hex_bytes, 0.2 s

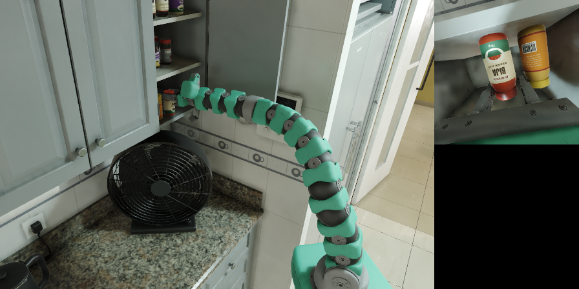R -185 516 1288, -85 12 51, -51 -1 -86, 50. Camera 2040, 2 50 86, 100 -4 0

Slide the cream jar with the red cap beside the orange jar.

8097FA7AD8008008008BC
